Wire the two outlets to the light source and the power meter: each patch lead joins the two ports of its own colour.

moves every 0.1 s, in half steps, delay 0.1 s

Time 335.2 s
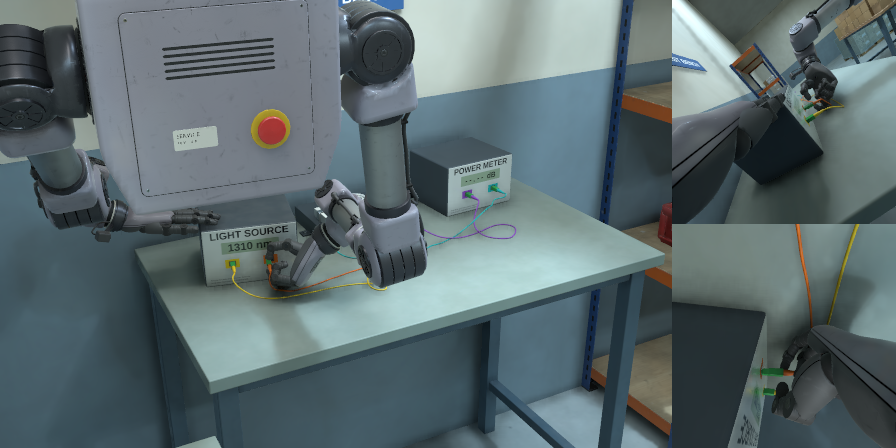C524 R456685621404504526497596473007t516531609i522563610m505544575r489540566l473537559e517639534 L411680627539591516415542469030t556396574i530357597m505346601r480355597l456378585e393616544

R504506496i500503500 Li496523519r500501500
R502506498 Li496523519m500522518r500501499
R500504500i500502500 Li496523519m500521518r500501500
R500504500 Li496523519r500500498
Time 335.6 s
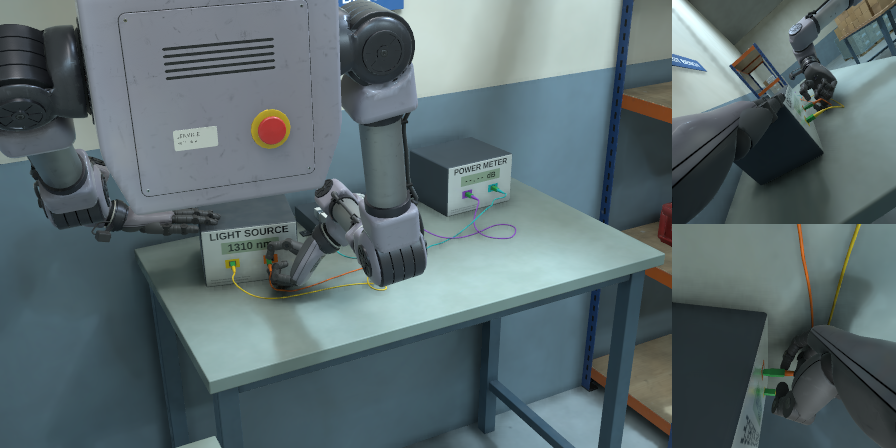C524 R456685621404504526497596473007t516531609i522563609m505544575r489540566l473537559e517639535 L411680627539591516415542469029t556396574i530357597m505347602r480355597l456378585e393616544

R500506500t500503500i500497500 Li497523519r500499497
R500506498t500505500i500496500 Li496523519m500522519r500499497
R500506496i500495500 Li496523519r500498495
R500506496i500495500 Li496523519
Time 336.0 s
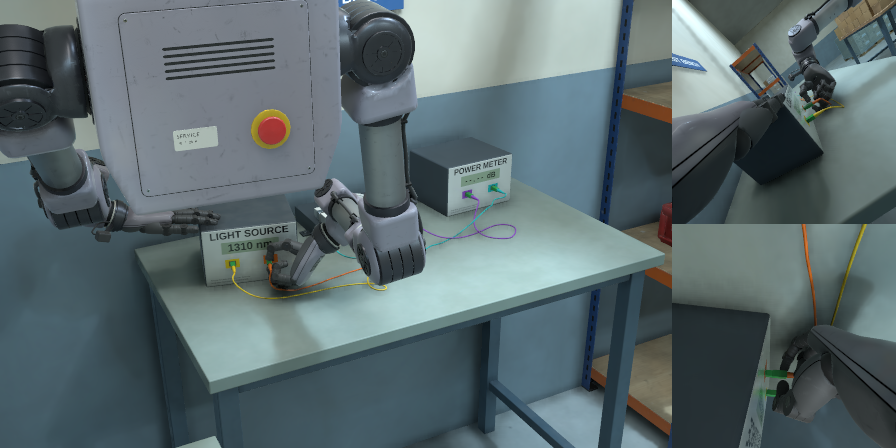C524 R456686622403504526497596473002t516534609i522560609m505544575r489540566l473537559e517639535 L411680627539591516415542469030t556396574i530357597m505346601r480354597l456378585e393616544

Rt500502500i500495500 Li496523519r500498495
R500504496t500502500i500498500 Li496523519r500501502
Rt500500499i500499499m500500499 Li496524519r501504506
Rt501502497i500497497m500500497r500500498l500500498 Li496524519r500502504
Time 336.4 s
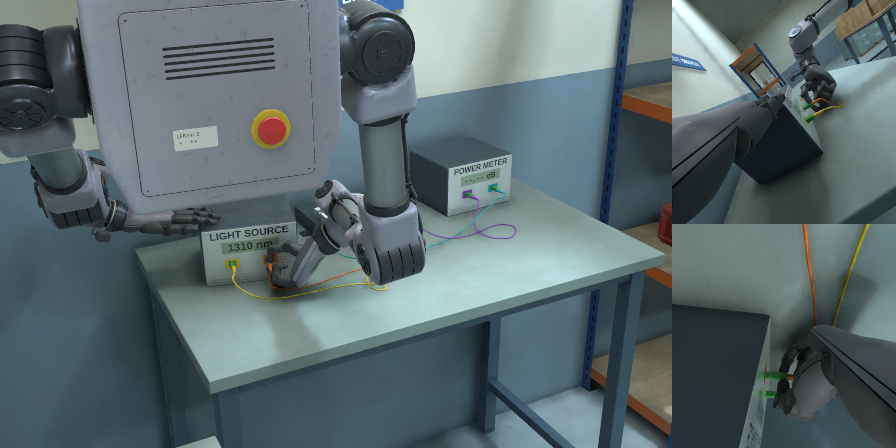C524 R456686622403504526497596473000t516536609i522557610m505544575r489540566l473537559e517639536 L411680627539591516415542468030t556396574i530356596m505346601r480353594l456378585e393615544

Rt501505496i500494496r500500497 Li496524519r500501501
Rm500500497r500500497l500500497 Li496523519r500501502
Rt500505499m500500497r500500497 Li496523519
Rm500500497r500500497l500500498 Li496523519
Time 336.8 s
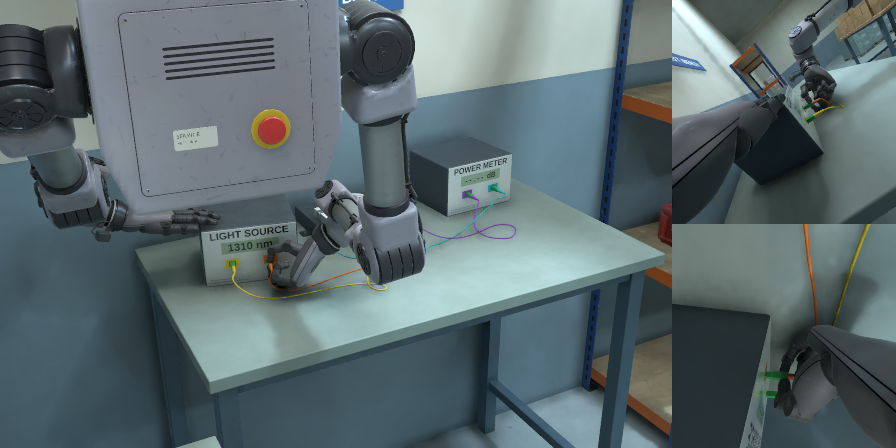C524 R456686622403504526497596473000t516537607i522555608m505544571r489540563l473538556e516639536 L411680627539591516415542468029t556396574i530357597m505346602r480354596l456378585e393615544

Rm500500497r500500497l500500498 Li496524519r500501501
R500502494498500500500t502509496i499491496m500500497r500500497l500500498 Li496524519r500502502
R503502490494500502500t503514493i499486492m500500497r500501497l500501498 Li496524519
R503502490492500503500m500500497l500501498 Li496524519m499523520
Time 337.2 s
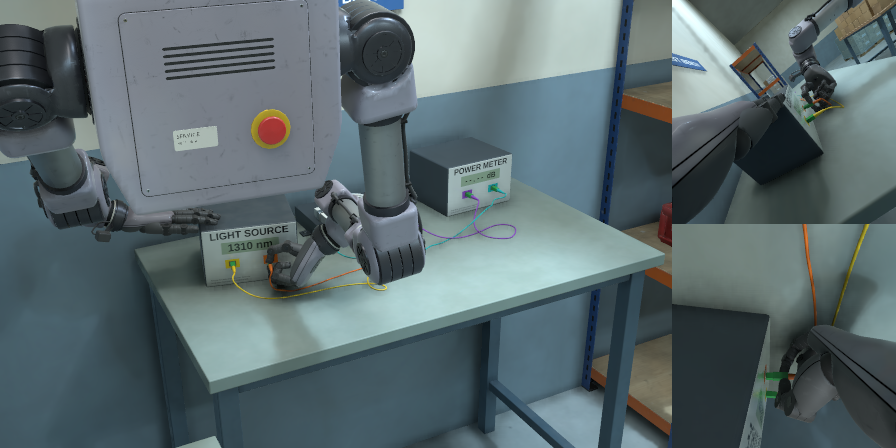C524 R456686622403504526496596472000t515537608i522555609m505544566r488541558l473538554e517639536 L411680627539591516415542468029t556396574i530357597m505347602r480355597l456378585e393615544

R504502494492500503500t503515492i499486491m500500497r500501498l500501498 Li496524519
R502502496492500502500i499486491m500501498r500501499 Li496523519r500502502
Rm500501498r500501499l500501499 Li496523519
Rt505514493r500501499 Li496523519
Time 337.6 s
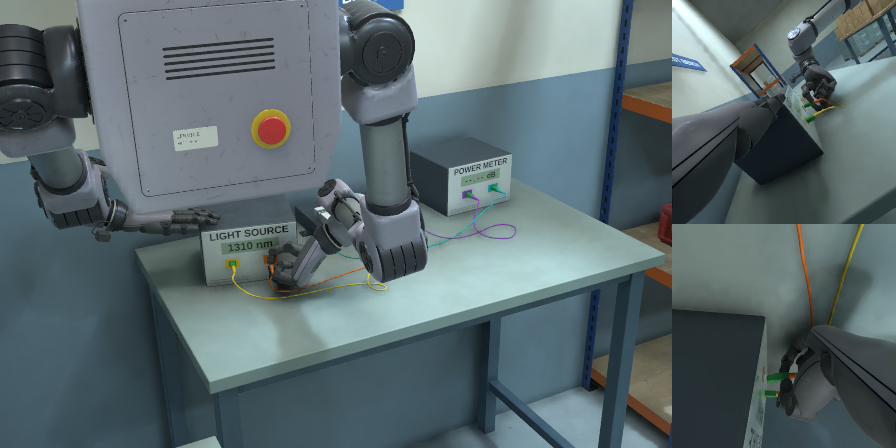C524 R457686622403504526495594467000t513538607i522554609m505544564r488542557l473539552e517639537 L411680627539591516415543469029t556396574i530357597m505347602r480355597l456378585e393615544

Li496523519m499522519
Li496524519r500502503
Li496524519
Li496524519r500503503
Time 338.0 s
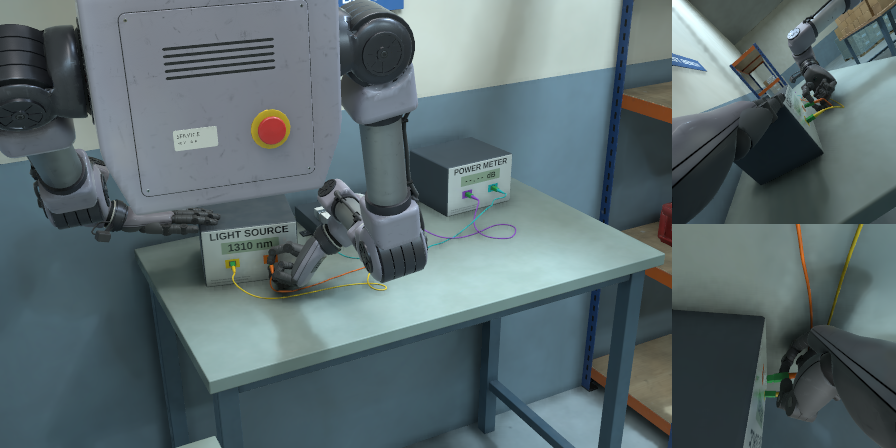C524 R457686622403504526495594467000t513538607i522554609m505545563r488543556l472539551e517639537 L411680627539591516415542468029t556396574i530357597m505346602r480355597l456378585e393615544

R500502496498500500500t505512495i499487492l500501499 Li496524519m499522518
R500502496494500500500t505511496i499489493 Li496523519
R502502494492500498500t504510496i499489494 Li496523519
R502502494492500498500t504509496i499490494 Li496523518
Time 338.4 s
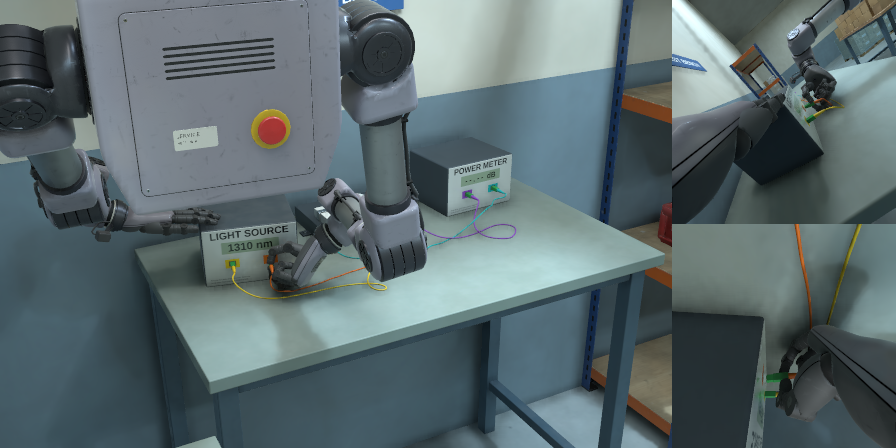C524 R457686622403505526495593464000t514538607i522554609m505545563r488543556l472540551e517638538 L411680627539590516415543469029t556396574i530357597m505347602r480355597l456378585e393615544

R500502496492500500500 Li496523518
R500502496t504508496 Li496523518
Ri499491494 Li496523518
Li496523518
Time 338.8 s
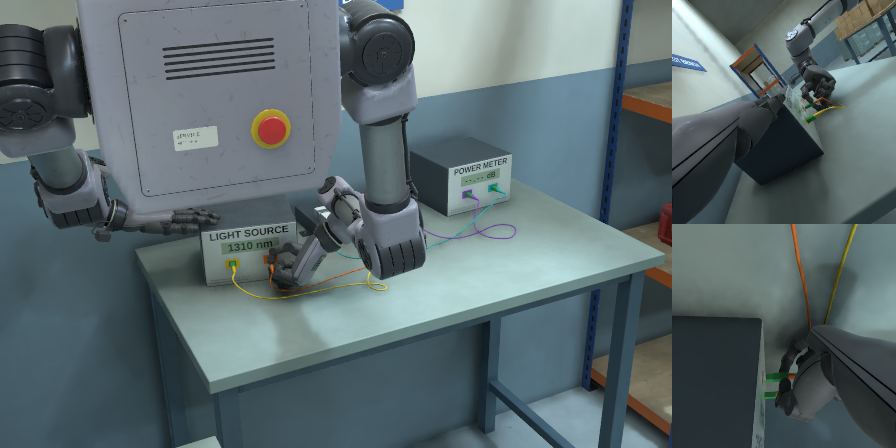C524 R457687622403507525496592461000t515537608i522554609m505545563r488543556l472540550e517638539 L411680627539590516415543469029t556396574i530357597m505347602r480355597l456378585e393615544

Rt503508497 Li496523518r500502503
Li496522518
Li496522518
R500502496 Li496522518
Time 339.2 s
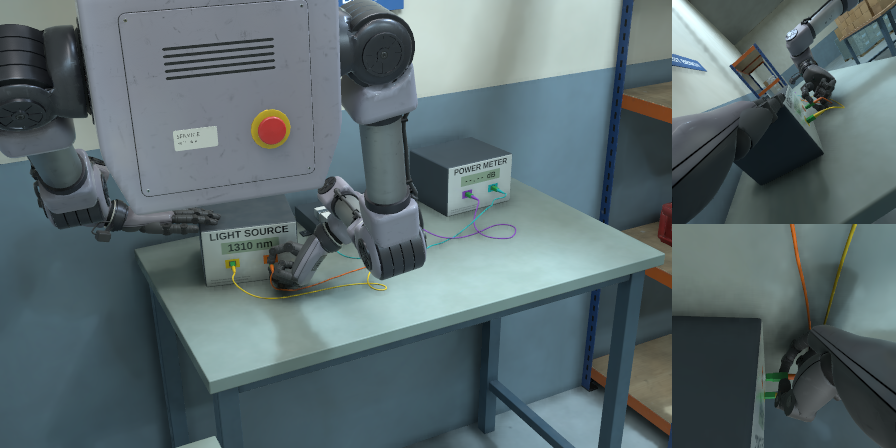C524 R457687622403507525496592461000t515537608i522554609m505545563r488543556l472540550e517638539 L411680627539590516415543469029t556396574i530357597m505347602r480355597l456378585e393615544

R500502498 Li496522518r500502502
R500502502 Li496522518
R500502502 Li496522518
R498502502 Li496522518r500503503
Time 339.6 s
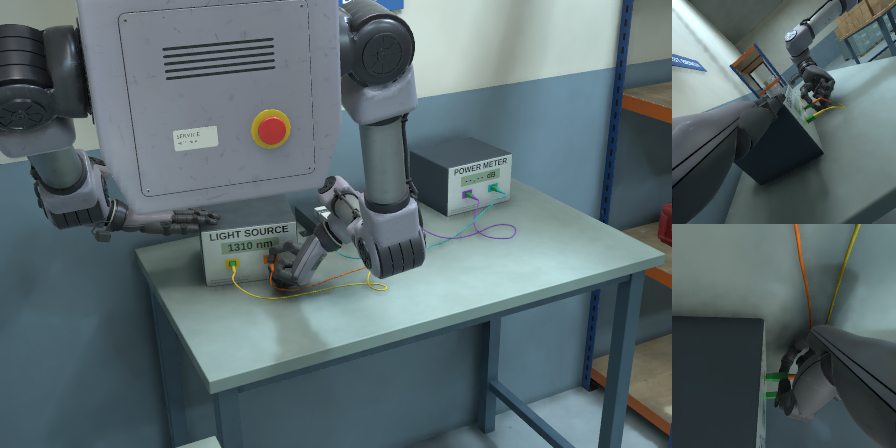C524 R457687622403506525496592461000t515537608i522554609m505545563r488543556l472540550e517638540 L411680627539590516415543469029t556396574i530357597m505347602r480355597l456378585e393615544

R498500504 Li496522518
R498498504 Li496522518
Li496522518m499521518
Li496522518
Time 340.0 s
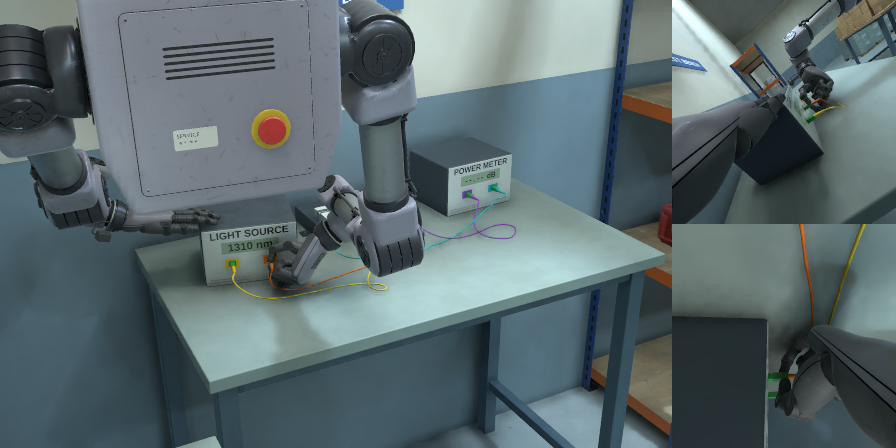C524 R457686623404507525496592460000t515537608i522554609m505545563r488543556l472540550e516638541 L411680627539590516415543468029t556396574i530357597m505347602r480355597l456378585e393615544

Li496522518
Li496522518
R500498500t505515493i499486490m500500501r500500501l500500501 Li496522518
R500496502t506523486i498479483 Li496522518m499521518
R500494504t506524484i498477480 Li496522518m499521518
R500492506t506524485i498476480 Li496521518m499521518
R499490510m500500499r500500499 Li496521518m499521518
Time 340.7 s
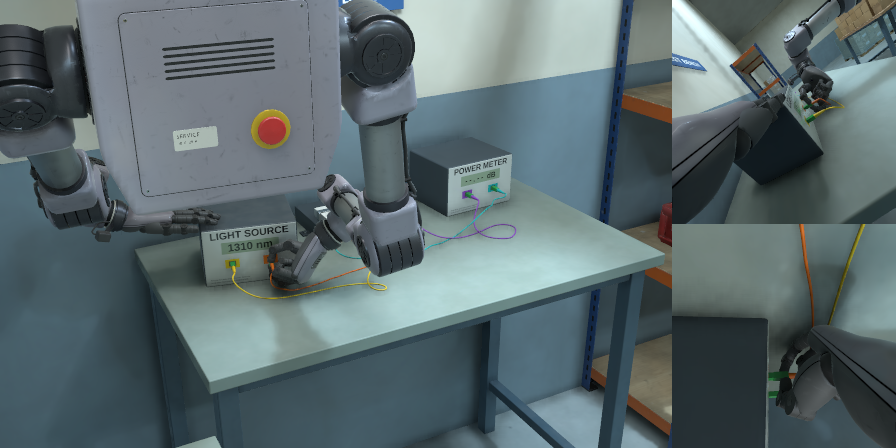C524 R457686623403507525496592460000t514539607i522555609m505545563r488543557l472540551e517638541 L411680627539591516415542468029t556396574i530357597m505347602r480355597l456378585e393615544

R497488514t507522487l500500499 Li496522518m499521518
R497486516i498475479 Li496522519m499521518r501503504
R497486518 Li496522519m499521518
R495486522 Li496522519
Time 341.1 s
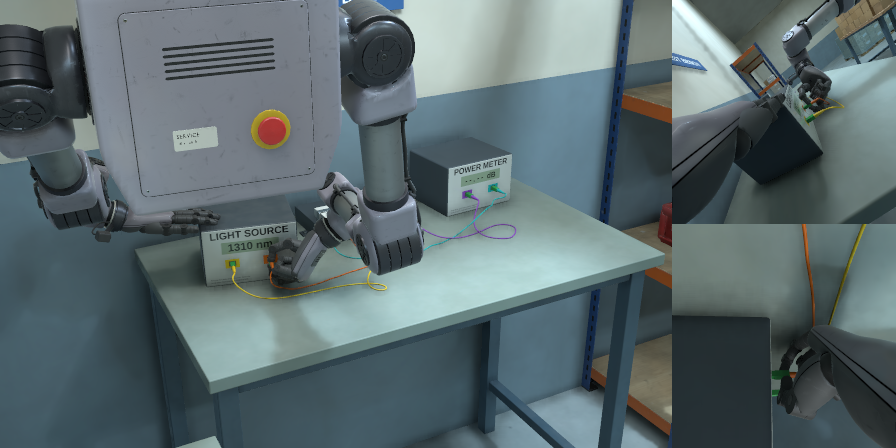C524 R457686624403507525496591459000t514541606i522556610m505545563r488543556l472540551e516637542 L411680627539591516415542468030t556396574i530357597m505346602r480355597l456378585e393615544

R495486524 Li496521518
R495486522t506520486i498474480 Li497521518m499522519
Li497521518m499522519r501504505
R495486520 Li497521518m499522519
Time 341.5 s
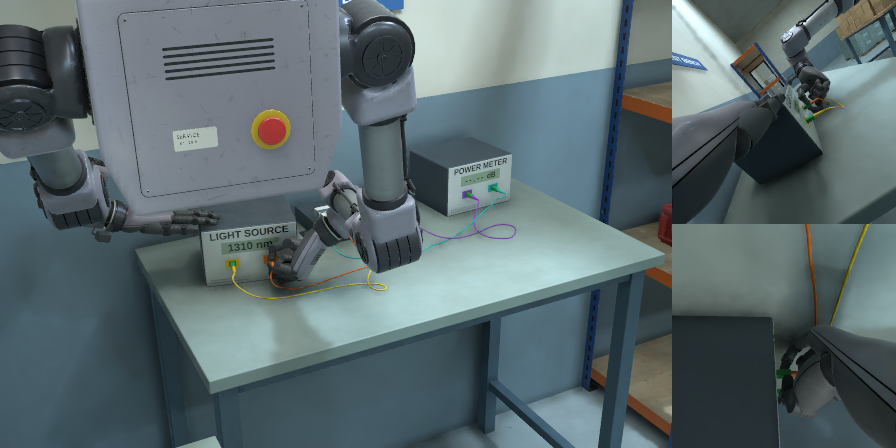C524 R456685625404507525496591459000t513543606i522557610m505545563r488543556l472540550e516637544 L411680627539591516415542467030t556396574i530356597m505346601r480354597l456378585e393615544

Li497521518m499522519
Li497521517m499522519r501506506
R495486518506500500500 Li497521517m499522519r501507506
R495486520510500501500 Li496522517m499522519r501506505
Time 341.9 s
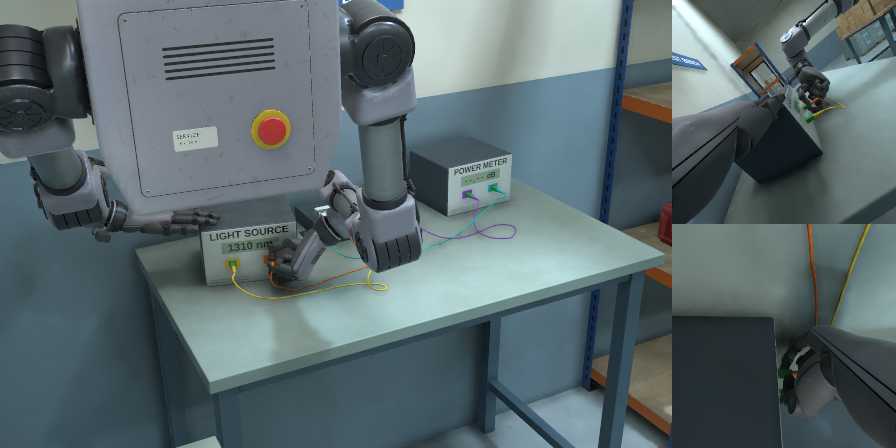C524 R456685625404507525496591459000t512544605i522557610m505545563r488543556l472540550e516637544 L411680627539591516415542468030t556396574i530357597m505346602r480355597l456378585e393615544

R493486522512502501500 Li496522518m499522519r501504504
R493486520510502503500 Li496522518m499522519r501505505
R495486518510502503500 Li496522518m499522519
R495486520510502503500 Li496522518
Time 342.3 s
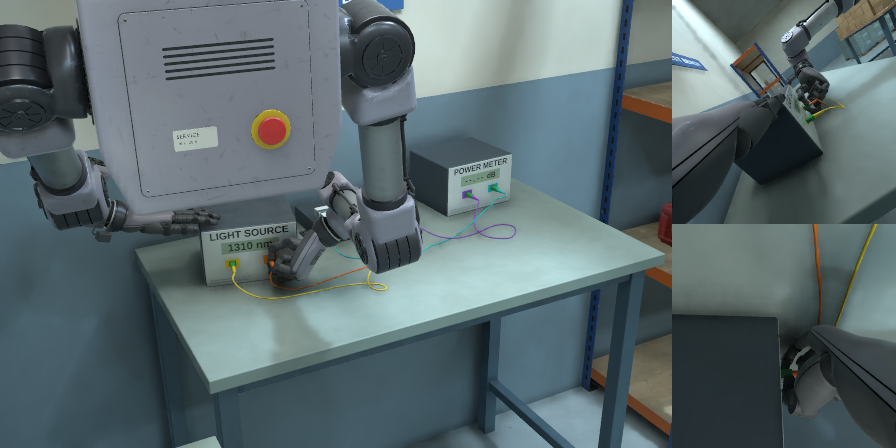C524 R456685626404506527495593462000t512544605i522558610m505545563r488543556l472540550e516637543 L411680627539591516415542468029t556396574i530357597m505346602r480355597l456378585e393615544

R495486520510502503500 Li496522518
Li496522518m499523519r501505506
R495484520 Li496522518m499523519
Li496522518m499523519
Li496522518m499523519r501504505
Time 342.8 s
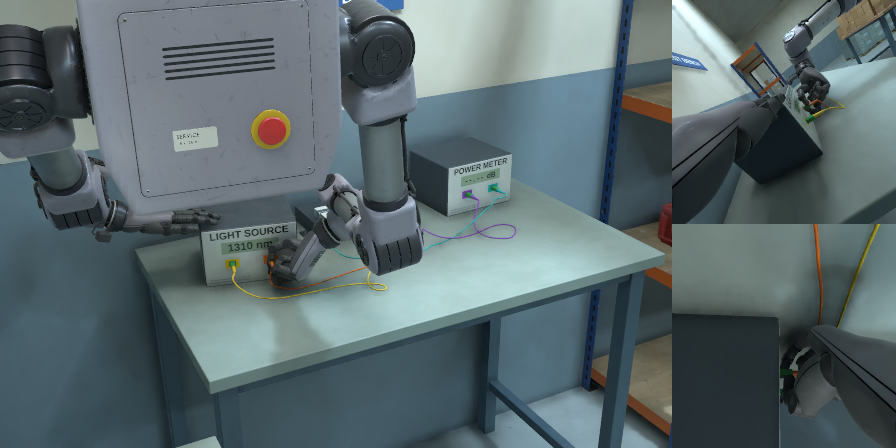C524 R456685627404504528494593465000t512544605i522558610m505545563r488543556l472540550e516637542 L411680627539591516415542467029t556396574i530357597m505347602r480355597l456378585e393615544

Li496522518m499523519
R493484522 Li496522518m499523519r501505505
R493484524 Li496522519m499523519
Li496522519m499523519
Li496522518
Li496522518r501505506
Li496522518m499523518
R495486516t507515491i498475483 Li496522518m499523518
R498494506t506512494i498478486 Li496522518m499522518
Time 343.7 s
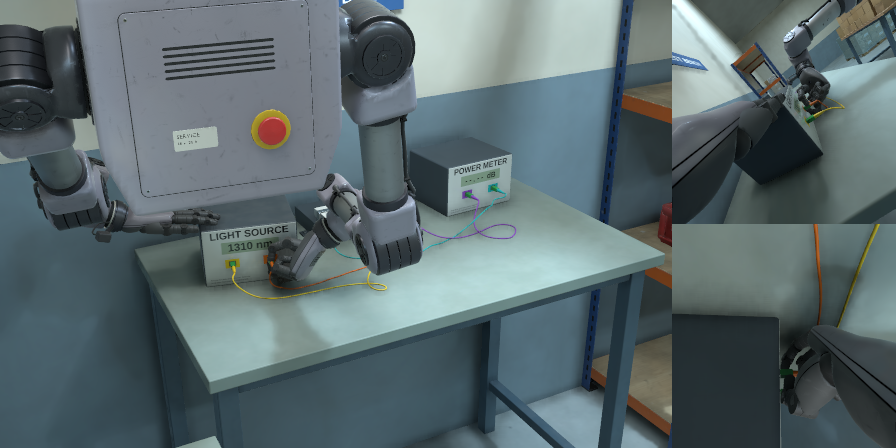C524 R456685627404504528494593465000t511544605i522558610m505545563r488543556l472540550e516637542 L411680627540590516416543467029t556396574i530357597m505347602r480355597l456378585e393615544

R500500498t506510495i498480488 Li496521518m499523519
R500502492t506509495i499481489 Li496521517m499523519
R501504490t506509495i499483489 Li496521517m499523519
R501504490t505509495i499484490 Li496521517m499523519
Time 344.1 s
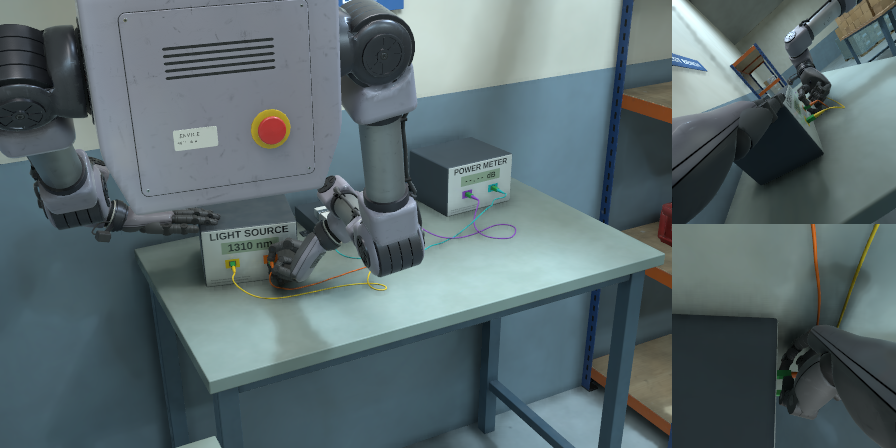C524 R456686626404503528493594466000t512542606i522557611m505545563r488542556l472540550e517638540 L411680627539590516415543468029t556396574i530357597m505347602r480355598l456378585e393616544

R501504488 Li496521517m499522519
R501504488t504509495i499485491 Li496521517m499522518r501504504
R501504488i499486491 Li496521517m499522518
Li496521517m499522518
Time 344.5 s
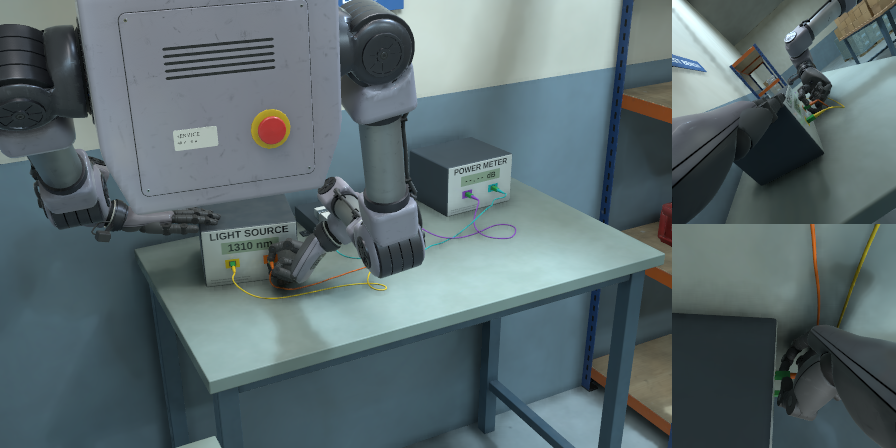C524 R456686626404503528493594467000t513540607i522556610m505545563r488543556l472540550e517638540 L411680627539590516415543469029t556396574i530357597m505347602r480356598l456378585e393616544

Rt504510496 Li497520517m499521518
Ri499487492 Li497520517m499521518
Li497520517m499521518
Rt505516491i499481486m500500501r500500501l500500501 Li496520517m499521518
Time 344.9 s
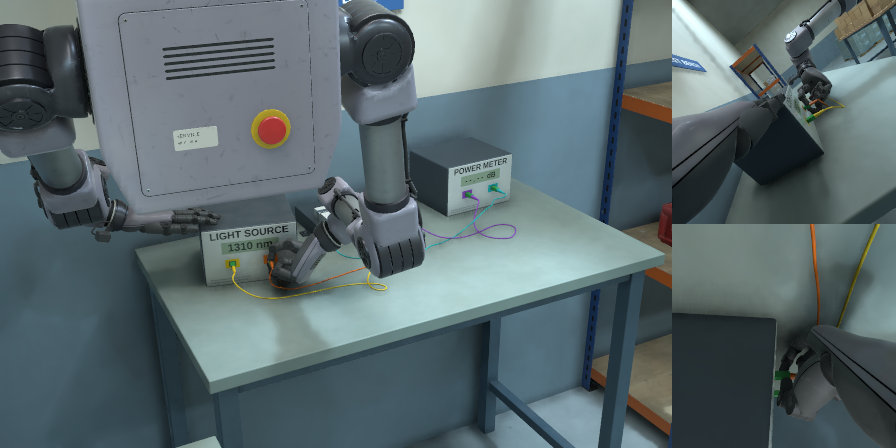C524 R457686626404503528493594468000t514539607i522556611m505545563r488543556l472540550e517638540 L411680627539590516415543469029t556396574i530357597m505347602r480356598l456378585e393616544

Rt506523485i498475479 Li496521517m499521518r501504504
R501502490t503512493i499486491 Li496521517m499521518
Rt500499500i500500501m500500499r500500499l500500499 Li496521517m499521518
Ri500501500m500500499 Li496520517m499521518r501504505
Rt501499501 Li496520517m499521518
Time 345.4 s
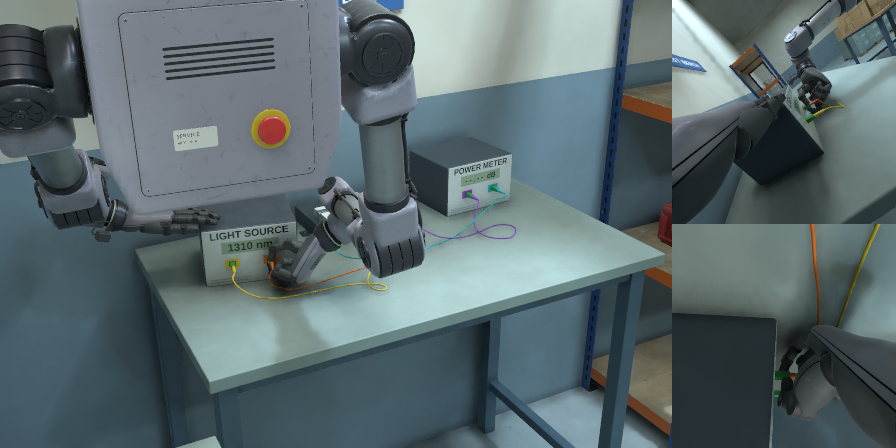C524 R457686626404503528494594467000t513539607i522556611m505545563r488543556l472540551e517638540 L411680627539590516415543469029t556396574i530357597m505347602r480356597l456378585e393616544

Rt501499500i500501499 Li496520517m499521518
Rt500499500 Li496520517m499521518
Rt500495500i501505499m500500501r500500501l500500501 Li496520517m499521518
Rt501492501i501506499m500499505r500499505l500499504 Li496520517m499521518
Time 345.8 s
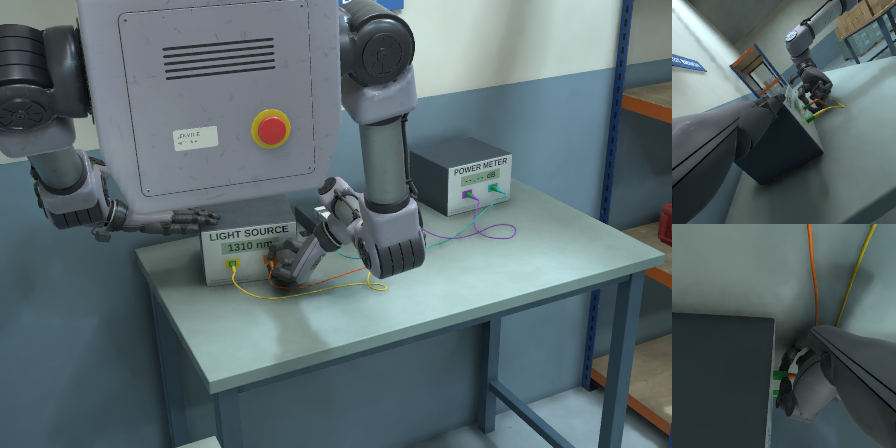C524 R457686625404503528493594467000t514537607i522558611m505545562r488542555l472540550e517638539 L411680627539591516415542469029t556396574i530357597m505347602r480355598l456378585e393616544

Rt501494501i500504499m500498507l500499505 Li496520517m499521518
R502504494t501498501m500499507r500499505l500499504 Li496520517m499521518r501504504
R506506494t501499500i500503500m500500506r500499505l500499504 Li496520517m499522518
R510506493i500504500r500499505l500499504 Li496520517m499522518
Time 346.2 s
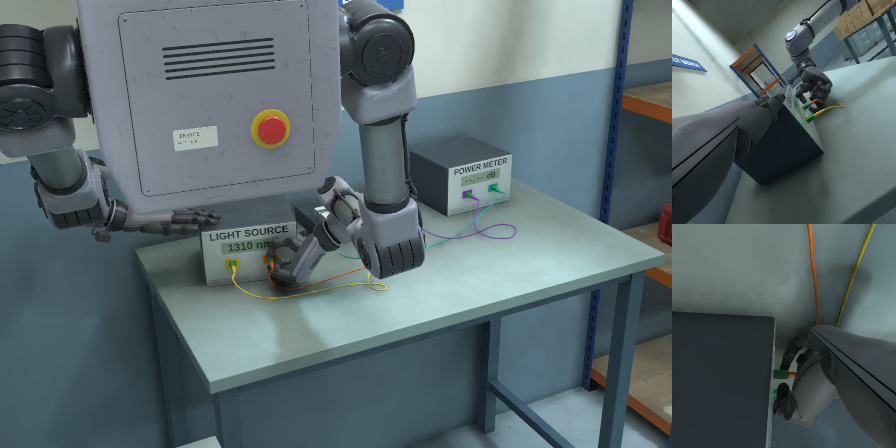C524 R456686625404503528493594467006t514530608i522561609m505543569r488541561l473539555e517638539 L411680627539591516415542469029t556396574i530357597m505347602r480355598l456378585e393616544

R516504493t501498500i501506501m500500503l500499503 Li496520517m499521518
R525504491 Li496520517m499521518
R529506490i501506501 Li496520517m499521518
R527506488 Li496520517m499521518
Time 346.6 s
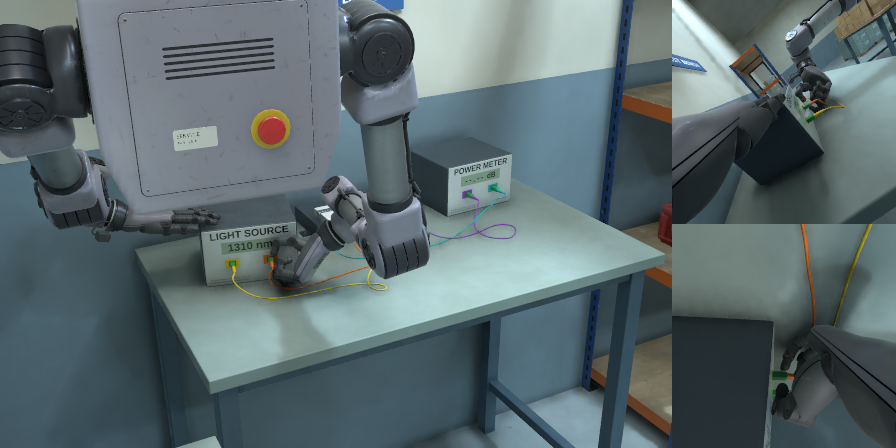C524 R459685625404503528493594467008t516529608i522563609m505543574r489540565l473538559e519638539 L411680627539591516415542469029t556396574i530357597m505347602r480355597l456378585e393616544

R521506489i501506501 Li496520517m499521518
R513506491 Li496520518m499521518
Li496520518m499521518
Li496521518m499521518r501504505
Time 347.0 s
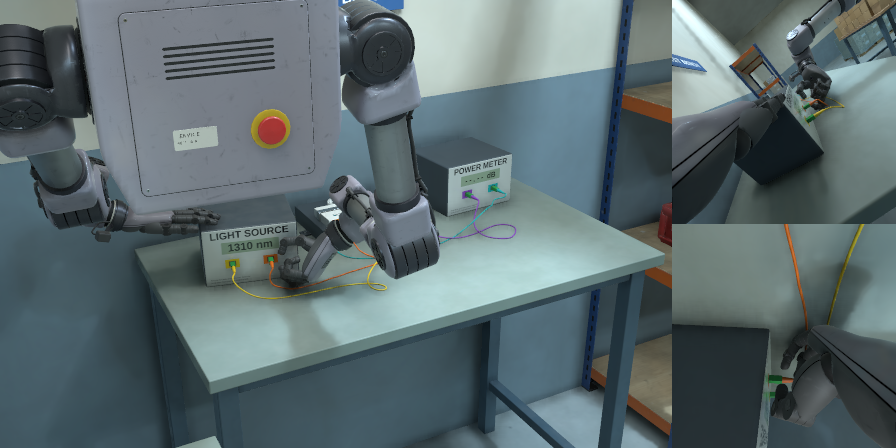C524 R462685625404503528493594467010t516528608i522565610m505543574r489540566l473538559e522638538 L411680627539591516415542469029t556396574i530357597m505347602r480355597l456378585e393616544

Li497519517m499522518r501504505
R500508492500500498500t500503500i500498500 Li497519517m499522518r501504505
R492508496498498496500t500503499i500498499 Li497519517m499522518
R482508495t500506498i499495498m500500497r500500498l500500498 Li497519516m499521518r501504504
R474506496498498498500t501508497i500494497r500500497 Li497519516m499521519r501503503
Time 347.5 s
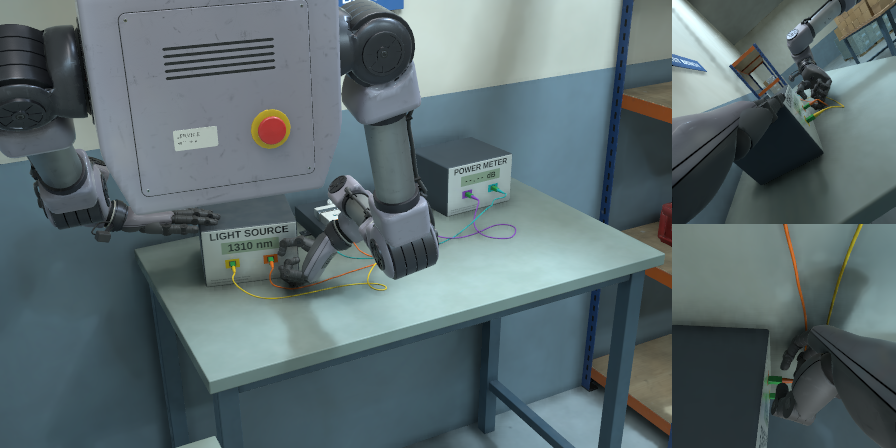C524 R462686624404505528495594467007t516530608i522562609m505543574r489540566l473538559e521638539 L411680627539590516415543469030t556396574i530356597m505347602r480355597l456378585e392616544

R476506495i500495498m500500497r500500497l500500498 Li497519516m499521519r501504504
R480504495500498498500t499496502i500503502m500500503r500500502l500500502 Li496521517m499522519
Ri500505503 Li496521517m499521518
R496502496498498498500t499494502i500505503 Li496521517m499521518
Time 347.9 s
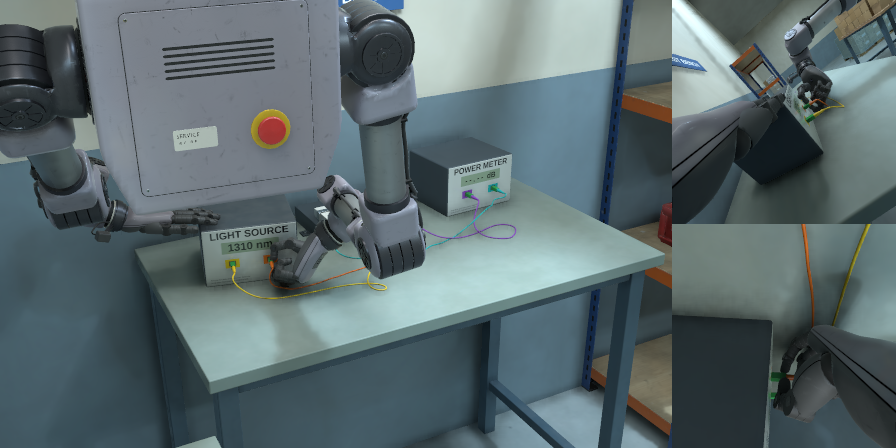C524 R457686624404507526498594466000t516535606i522558607m505543572r489540563l473538557e517638539 L411680627539591516415542469030t556396574i530357597m505346602r480355597l456378585e393616544

Rt500498501i500504502 Li496520517m499521518r501504505
R500504494500500500500i500504501 Li496521517m499522518r501504505
Rt501506500i500497500 Li496521517m499522518
Rt500507500i499495500 Li496521517m499522518r501504504
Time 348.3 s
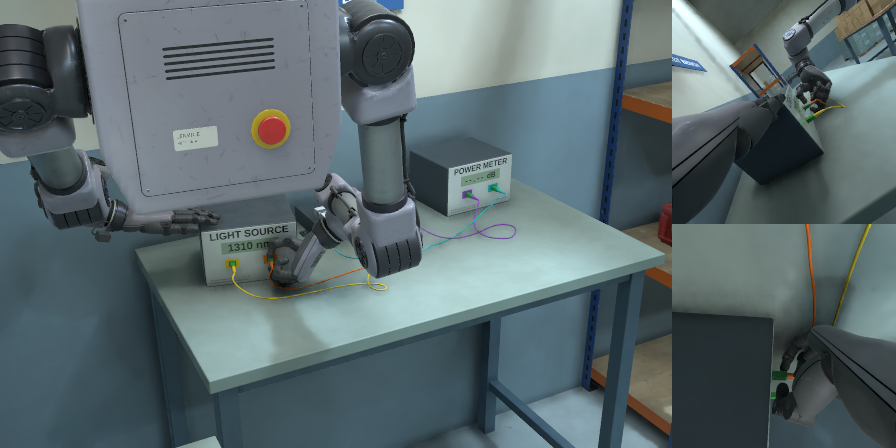C524 R457686625404508526499594466006t515530609i522561610m505543574r489540566l473538559e516638540 L411680627539591516415543469029t556396574i530357597m505347602r480355598l456378585e393616544

Ri499494500 Li496521517m499521518
Ri500494500 Li496521517m499521518
Rt500498499i500499499 Li496521518m499521518r501504504
Rt501501498i500497497m500500499 Li496521518m499521518r501504504
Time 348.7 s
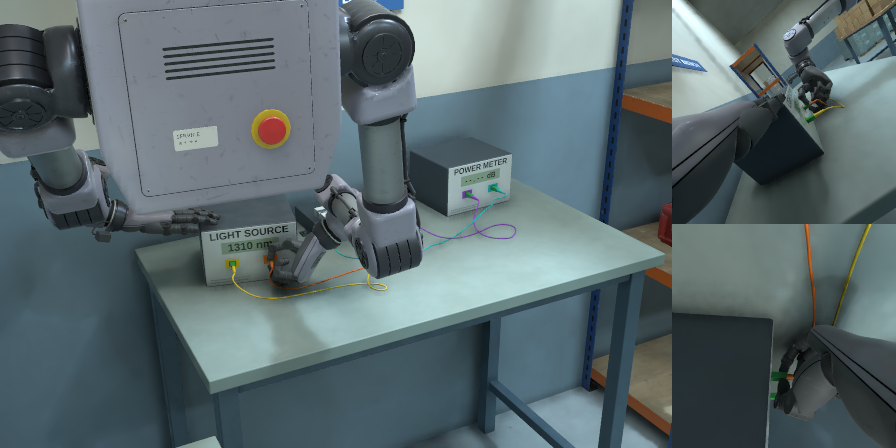C524 R457686624404508526499594466000t515536609i522556611m505543575r489540566l473538559e516638540 L411680627539590516415543469029t556396574i530357597m505347602r480355598l456378585e393616544

R498502496t501505497i499494496m500500497r500500497l500500497 Li496521518m499521518r501504504
Rt501506497i500493496 Li496521518m499521518
Rt501504498i500495497m500500497r500500497 Li496521518m499521518r501504505
Rt501505498m500500497r500500497l500500498 Li496521518m499521518
Ri500495497m500500497l500500498 Li496521518m499521518r501504505
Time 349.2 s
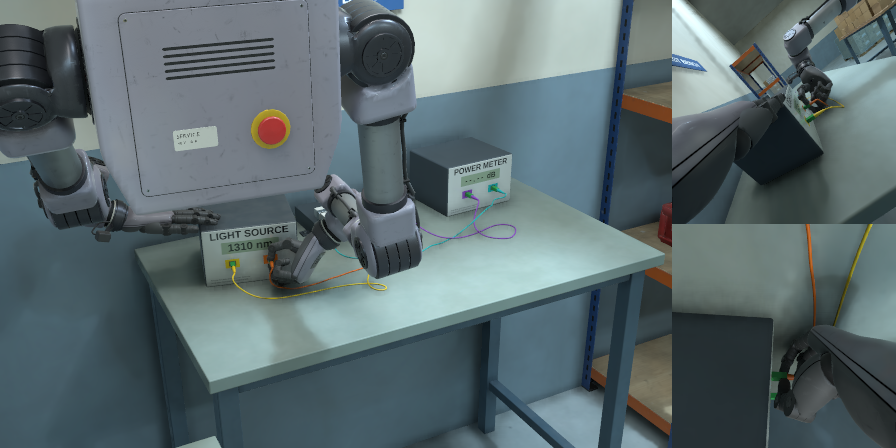C524 R456686624404508526499594466000t515536608i522555609m505543571r489540562l473538556e516638540 L411680627539591516415542469029t556396574i530357597m505347602r480355597l456378585e393616544

Rm500500497r500500497l500500498 Li496521518m499521518r501504505
Ri500494497m500500497r500501497l500501498 Li496521518m499521518
Rt501506498m500500497l500501498 Li496521517m499521518r501504504
Rm500500497r500501498l500501498 Li496521517m499521518r501503503
Rm500500497r500501498l500501498 Li496521517m499521518r501503503
